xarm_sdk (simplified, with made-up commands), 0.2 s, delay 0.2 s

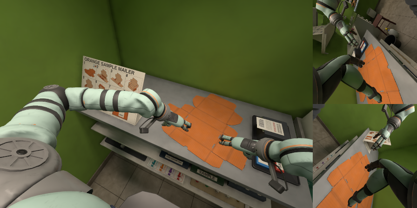R 403 -110 1062, 37 -9 -93, 22 98 0, 81, tips 13 -10 103, 18 89 104, 3 90 105. L 402 119 1062, 36 8 -93, -22 98 0, 81, tips 13 10 103, 18 -89 104, 3 -90 105. Base. Head 26 45. Camera 68 43 1538, 63 30 -72, 44 -90 0
right.set_servo_cartesian([403.3, -110.4, 1061.5, -179.8, 22.2, 167.6])
right.set_gripper_position(850)
right.move_thumb(12.7, -10.4, 103.3)
right.move_index(17.8, 89.1, 104.3)
right.move_middle(3.4, 89.7, 105.3)
left.set_servo_cartesian([401.5, 119.0, 1061.5, -179.8, 21.9, -167.1])
left.set_gripper_position(850)
left.move_thumb(12.7, 10.3, 103.3)
left.move_index(17.8, -89.0, 104.3)
left.move_middle(3.4, -89.5, 105.3)
base.move(0.0, 0.0, 0.0)
head.move(26.0, 45.2)

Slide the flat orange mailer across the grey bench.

right.set_servo_cartesian([404.3, -115.3, 1060.5, -180.1, 22.0, 167.4])
right.move_thumb(12.6, -10.3, 103.3)
right.move_index(17.8, 89.0, 104.3)
right.move_middle(3.4, 89.6, 105.3)
left.set_servo_cartesian([402.7, 114.1, 1061.6, -180.1, 21.9, -167.2])
base.move(-6.2, 15.6, -0.2)
